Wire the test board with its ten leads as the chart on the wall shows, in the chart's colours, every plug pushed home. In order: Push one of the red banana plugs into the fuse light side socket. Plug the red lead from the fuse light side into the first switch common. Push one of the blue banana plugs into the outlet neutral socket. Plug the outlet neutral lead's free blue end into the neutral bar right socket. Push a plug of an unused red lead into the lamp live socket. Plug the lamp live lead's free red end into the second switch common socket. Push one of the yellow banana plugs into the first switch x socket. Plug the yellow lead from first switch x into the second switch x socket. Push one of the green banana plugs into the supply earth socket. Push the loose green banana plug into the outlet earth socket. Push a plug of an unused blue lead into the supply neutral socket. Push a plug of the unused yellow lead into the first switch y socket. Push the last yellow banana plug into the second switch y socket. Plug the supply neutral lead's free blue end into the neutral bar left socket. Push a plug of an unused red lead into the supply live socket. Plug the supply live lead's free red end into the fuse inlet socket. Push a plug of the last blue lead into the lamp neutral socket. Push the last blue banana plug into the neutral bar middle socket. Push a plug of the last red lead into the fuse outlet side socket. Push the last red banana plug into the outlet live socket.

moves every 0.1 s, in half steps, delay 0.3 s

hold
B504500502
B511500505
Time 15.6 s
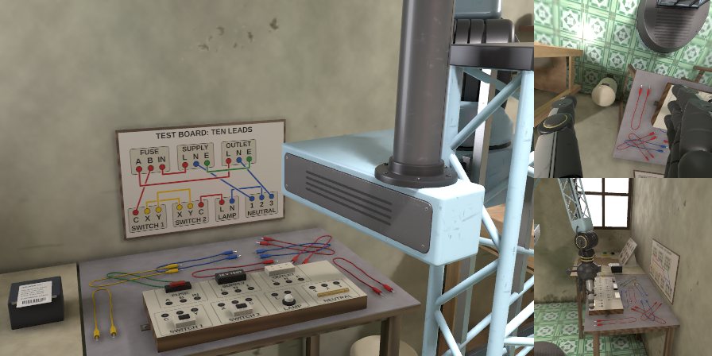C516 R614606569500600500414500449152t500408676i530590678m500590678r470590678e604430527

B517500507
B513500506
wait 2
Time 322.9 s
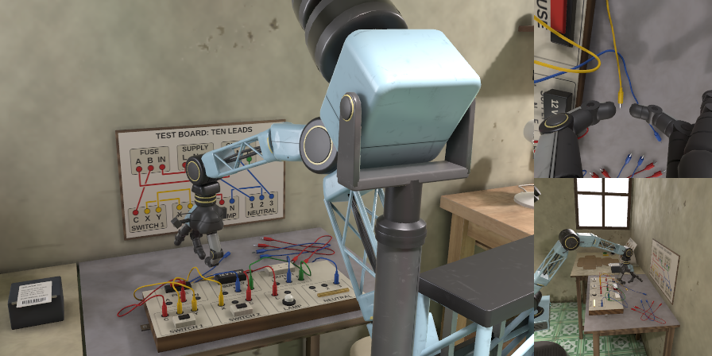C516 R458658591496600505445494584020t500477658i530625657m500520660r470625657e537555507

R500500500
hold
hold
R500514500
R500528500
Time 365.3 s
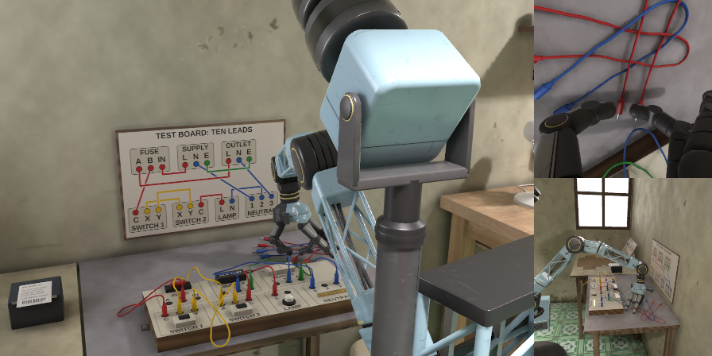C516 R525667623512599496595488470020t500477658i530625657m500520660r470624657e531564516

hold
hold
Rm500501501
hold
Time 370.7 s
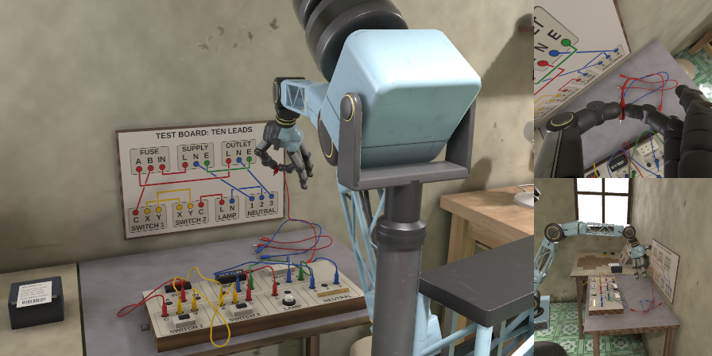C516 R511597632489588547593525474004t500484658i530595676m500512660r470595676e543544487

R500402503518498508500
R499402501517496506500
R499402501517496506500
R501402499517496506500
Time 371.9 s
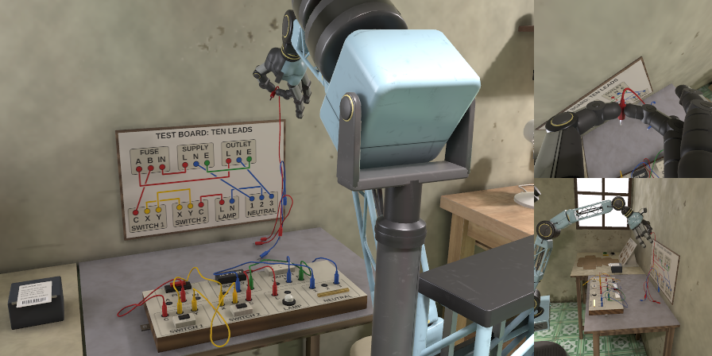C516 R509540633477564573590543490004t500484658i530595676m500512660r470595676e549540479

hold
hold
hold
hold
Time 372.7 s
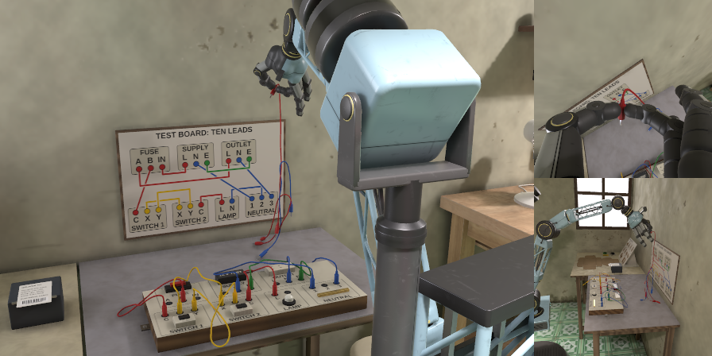C516 R509540634477564573589544490004t500484658i530595676m500512660r470595676e549540479

hold
hold
hold
hold
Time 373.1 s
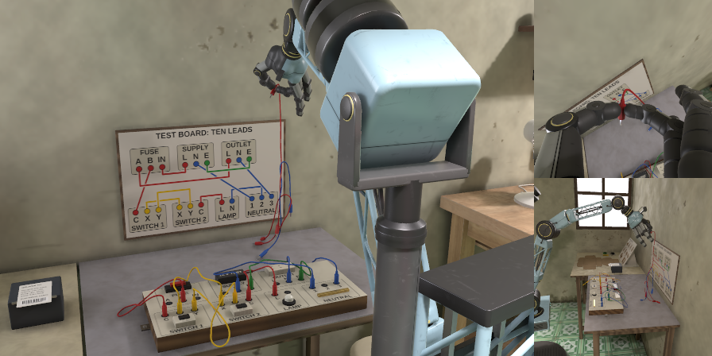C516 R509540634477564573589544490004t500484658i530595676m500512660r470595676e549540479

hold
hold
hold
hold
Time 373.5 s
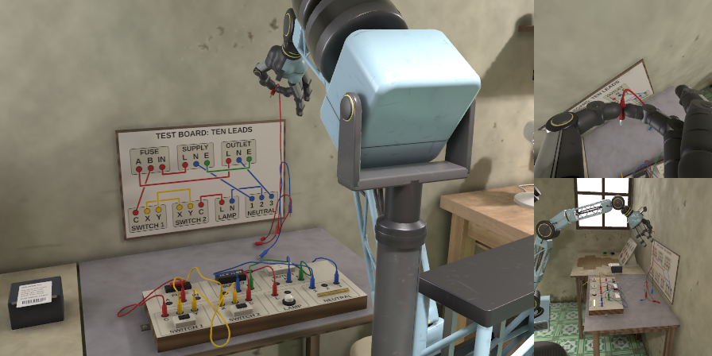C516 R509540634477564573589544490004t500484658i530595676m500512660r470595676e549540479

R497498497
R482490492501496499500
R464480485506492497500
R443468477509488497500
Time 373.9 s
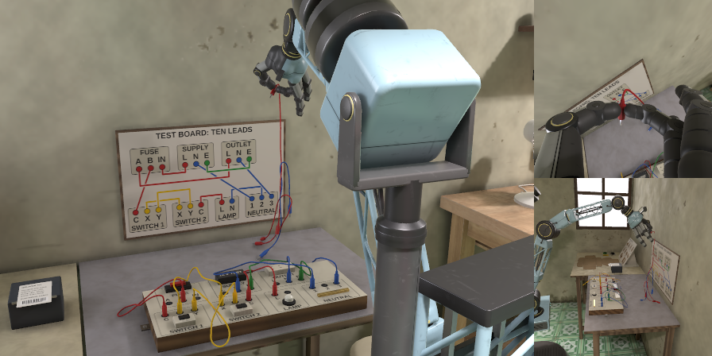C516 R509540634477564573589544490004t500484658i530595676m500512660r470595676e549540479

R429462471510486499500
R420458468510484499500
R420462468510484499500
R420468465508486503500
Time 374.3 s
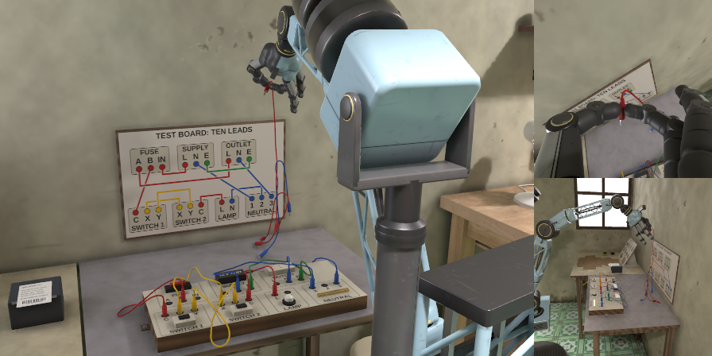C516 R503536631474562574590543495004t500484658i530595676m500512660r470595676e548540478

R419474464505490509500
R416482461504492513500
R415484460502492514500
R416486458502492514500
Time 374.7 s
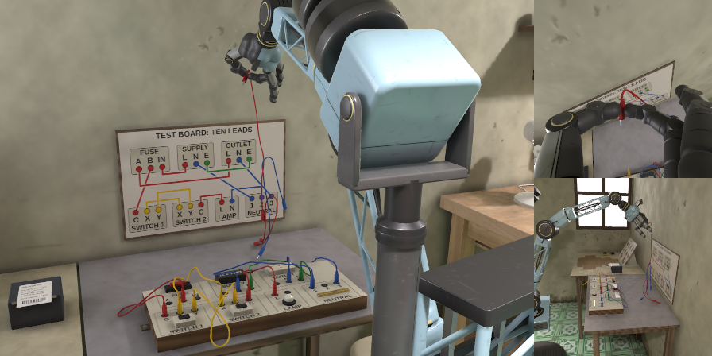C516 R487529625467558575590542507004t500484658i530595676m500512660r470595676e546540476

R419486461500494514500
R430488467500494511500
R445490475500496508500
R471494487
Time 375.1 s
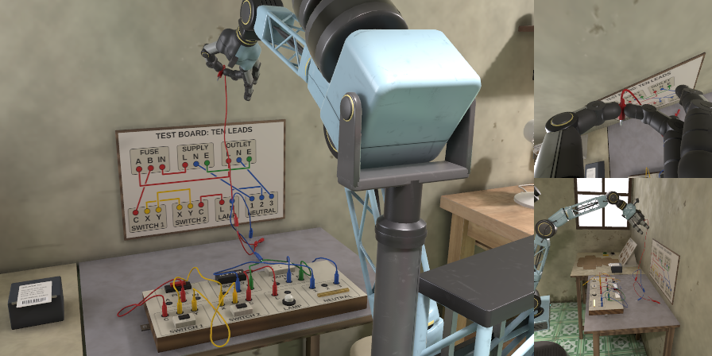C516 R470525617458553574586550513004t500484658i530595676m500512660r470595676e544539473

R489498494500498503500
hold
R503500500
hold
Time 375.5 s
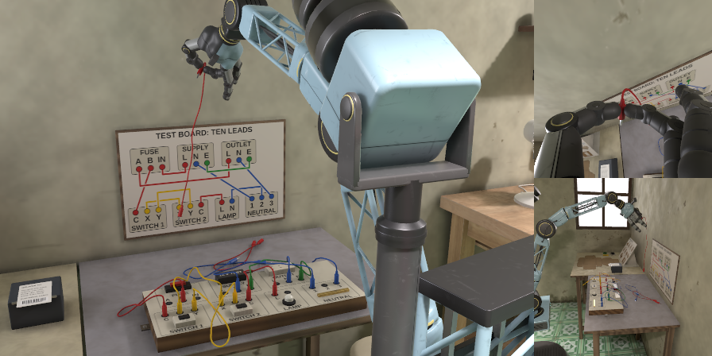C516 R458523612454550573582555515004t500484658i530595676m500512660r470595676e542539472

hold
hold
hold
hold
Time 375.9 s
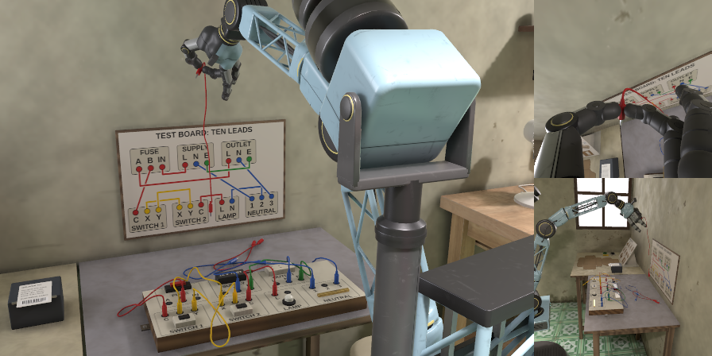C516 R458523612453550573582555515004t500484658i530595676m500512660r470595676e542539472

hold
hold
hold
hold
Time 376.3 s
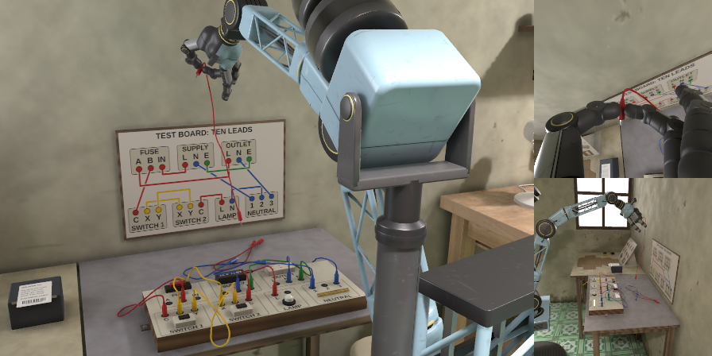C516 R458523612453550573582555515004t500484658i530595676m500512660r470595676e542539472

hold
hold
hold
hold
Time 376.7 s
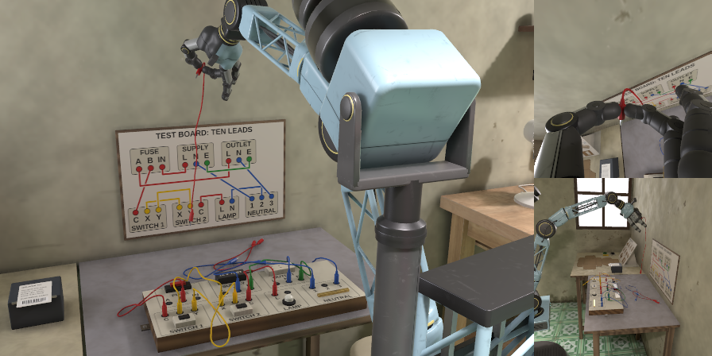C516 R458523612453550573582555515004t500484658i530595676m500512660r470595676e542539472

hold
hold
hold
Rt500510495m500484490
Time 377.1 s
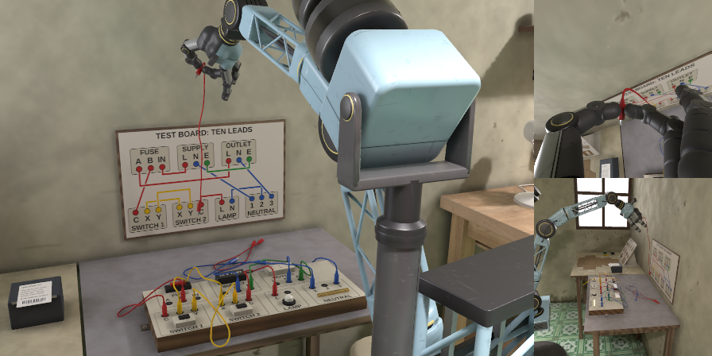C516 R458523612453550573582555515004t500484658i530595676m500512660r470595676e542539472

hold
hold
hold
hold
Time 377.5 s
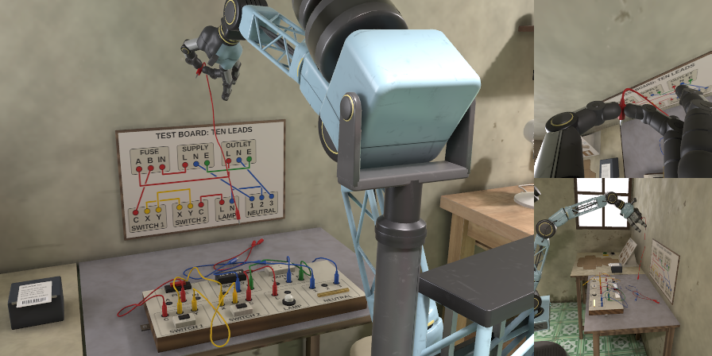C516 R458523612453550573582555515004t500484658i530595676m500512660r470595676e542539472

hold
hold
hold
hold
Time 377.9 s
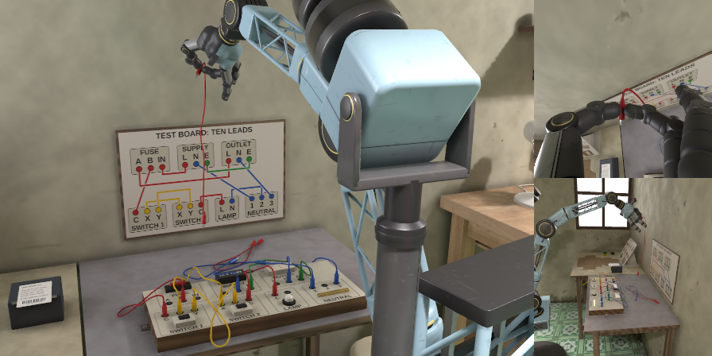C516 R458523612453550573582555515004t500485658i530595676m500512660r470595676e542539472

hold
hold
hold
hold
